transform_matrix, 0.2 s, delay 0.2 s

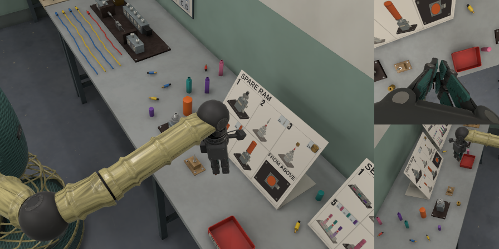R 906 -382 199, 15 -3 -99, -20 -98 0, 7. Base. Camera 702 -1033 1130, 10 67 -74, 99 -15 0
matrix: 0.967 -0.204 0.149 0.906 -0.202 -0.979 -0.028 -0.382 0.152 -0.003 -0.988 0.199; gripper: 0.007
base: 0.000 0.000 0.000

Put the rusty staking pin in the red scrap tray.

matrix: 0.941 -0.272 0.200 0.930 -0.267 -0.962 -0.053 -0.480 0.207 -0.003 -0.978 0.172; gripper: 0.000
